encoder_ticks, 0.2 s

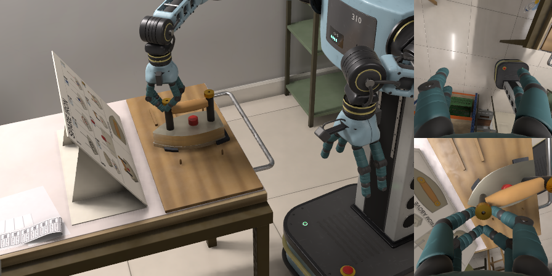R joints 100 29 -102 69 -80 87 71, 576 -172 150, 0 0 -100, -86 52 0, 18, tips 18 -16 130, 19 18 131, -19 5 127, -19 -5 127. L joints 148 77 -129 102 105 -105 113, 412 409 278, 0 0 -100, 0 -100 0, 112, tips 19 66 131, 19 -66 131, -19 -66 131, -19 66 131. Torso joints 581. Base. Camera 1033 1129 1057, -32 -73 -60, -90 44 -6
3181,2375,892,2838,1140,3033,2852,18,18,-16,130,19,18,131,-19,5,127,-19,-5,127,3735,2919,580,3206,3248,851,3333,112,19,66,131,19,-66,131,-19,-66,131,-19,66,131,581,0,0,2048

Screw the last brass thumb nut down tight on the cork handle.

3182,2368,887,2819,1146,3032,3033,4,19,4,121,18,-13,115,-19,-11,118,-19,11,117,3734,2920,580,3206,3248,851,3332,112,19,66,131,19,-66,131,-19,-66,131,-19,66,131,581,0,0,2048
